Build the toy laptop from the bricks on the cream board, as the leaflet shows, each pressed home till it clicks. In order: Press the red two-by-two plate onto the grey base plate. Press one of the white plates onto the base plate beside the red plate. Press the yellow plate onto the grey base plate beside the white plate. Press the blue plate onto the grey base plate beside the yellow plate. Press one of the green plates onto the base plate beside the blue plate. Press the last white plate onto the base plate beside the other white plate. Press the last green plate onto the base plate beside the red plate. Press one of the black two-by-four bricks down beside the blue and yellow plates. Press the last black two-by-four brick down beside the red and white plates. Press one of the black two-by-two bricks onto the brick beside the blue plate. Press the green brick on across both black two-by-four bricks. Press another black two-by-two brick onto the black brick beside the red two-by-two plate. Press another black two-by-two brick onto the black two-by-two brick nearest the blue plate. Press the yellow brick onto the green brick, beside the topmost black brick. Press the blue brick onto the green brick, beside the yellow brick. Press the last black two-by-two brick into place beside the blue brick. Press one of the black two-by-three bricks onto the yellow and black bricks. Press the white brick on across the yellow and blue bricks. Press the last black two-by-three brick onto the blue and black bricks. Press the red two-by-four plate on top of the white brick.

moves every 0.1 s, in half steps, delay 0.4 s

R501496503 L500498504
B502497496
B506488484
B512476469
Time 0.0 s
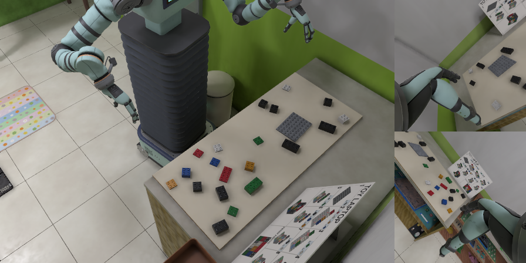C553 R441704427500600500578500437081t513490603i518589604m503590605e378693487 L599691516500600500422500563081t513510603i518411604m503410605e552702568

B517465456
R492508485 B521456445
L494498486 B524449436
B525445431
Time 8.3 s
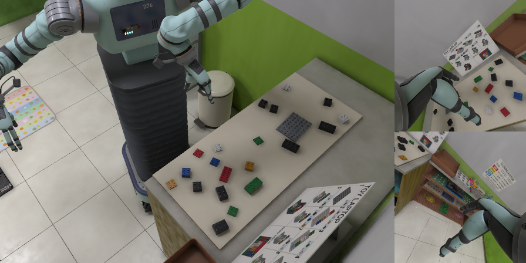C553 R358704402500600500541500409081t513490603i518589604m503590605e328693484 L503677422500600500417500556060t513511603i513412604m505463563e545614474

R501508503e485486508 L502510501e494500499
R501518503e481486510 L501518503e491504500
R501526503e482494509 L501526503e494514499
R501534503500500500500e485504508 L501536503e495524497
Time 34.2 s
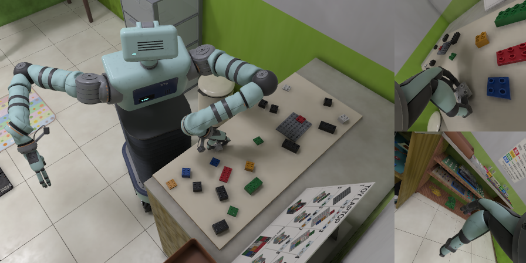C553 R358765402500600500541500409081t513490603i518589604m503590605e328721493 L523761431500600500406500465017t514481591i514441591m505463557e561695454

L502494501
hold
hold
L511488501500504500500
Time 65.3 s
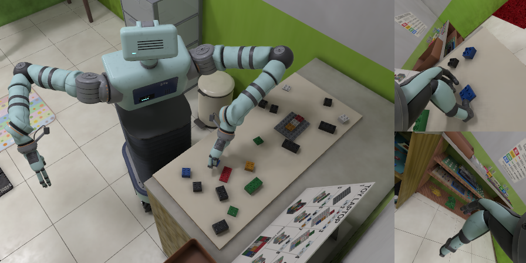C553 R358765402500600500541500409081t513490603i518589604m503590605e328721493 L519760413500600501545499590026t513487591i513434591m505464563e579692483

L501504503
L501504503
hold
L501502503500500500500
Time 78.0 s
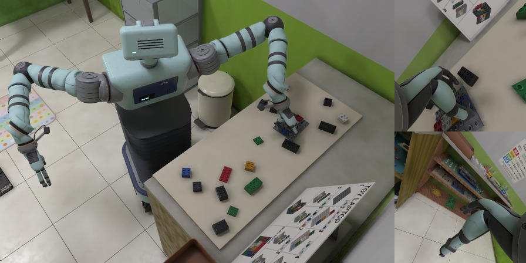C553 R358765402500600500541500409081t513490603i518589604m503590605e328721493 L588754443500600501427499569026t513488591i513434592m505464562e579695534

L438496415498490499500
L438498415500490500500
L438498415500490500500
L438498415498490499500
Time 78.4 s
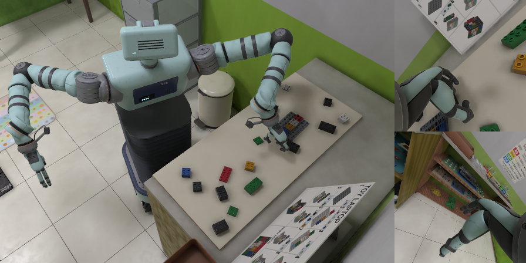C553 R358765402500600500541500409081t513490603i518589604m503590605e328721493 L576754423500600500422500563027t513488590i513433591m505464562e583692510

L440498416498490499500
L440498416497492501500
L439498414497492501500
L441498415500490500500
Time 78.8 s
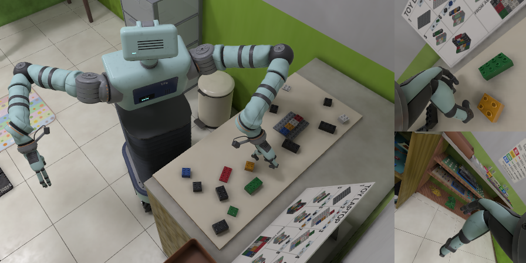C553 R358765402500600500541500409081t513490603i518589604m503590605e328721493 L562754404500600501417500556027t513488590i513433591m505464562e579690484

L442498417498490499500
L443500420497490501500
L451502431497490501500
L460504443498492499500
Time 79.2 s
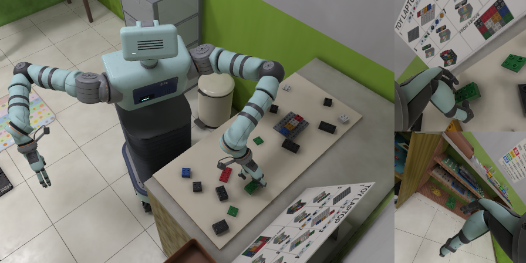C553 R358765402500600500541500409081t513490603i518589604m503590605e328721493 L549754385500600501413499550027t513488590i513433591m505464562e567691462

L474508459498494499500
L485512476
L496508491
hold
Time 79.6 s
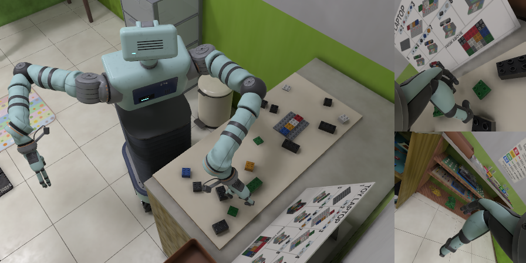C553 R358765402500600500541500409081t513490603i518589604m503590605e328721493 L536755368500600501410499543027t513488590i513433591m505464562e550695445

hold
hold
hold
L501498503500498500500
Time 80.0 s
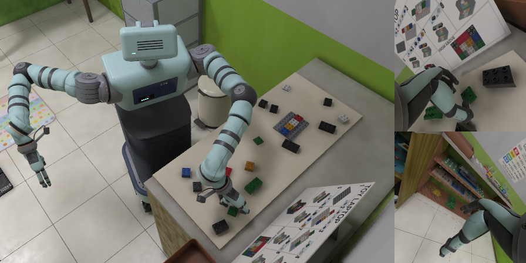C553 R358765402500600500541500409081t513490603i518589604m503590605e328721493 L533758363500600501409500541027t513488590i513433591m505464562e542699440

L501502503t500499500i500501500
L501508503t500498500i500503499m500500498
L502512505t500499500i500501500m500499500
L502514505m500500501
L502514505m500500501
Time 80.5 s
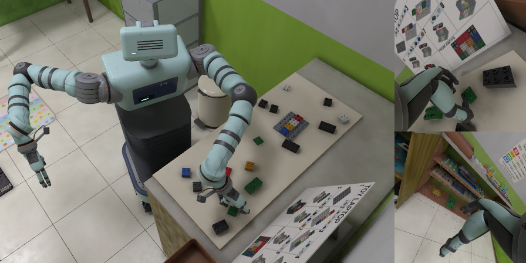C553 R358765402500600500541500409081t513490603i518589604m503590605e328721493 L533758363500600501409500540027t513488590i513433591m505464562e542699440

L500514504
L501512503
L501508503
L501504503
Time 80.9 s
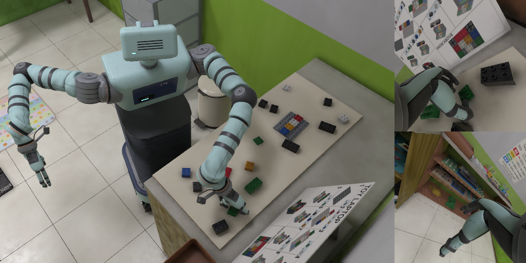C553 R358765402500600500541500409081t513490603i518589604m503590605e328721493 L533761363500600501408500540026t513487590i513435591m505463562e542700440

L501502503
L501504503
hold
L501502503
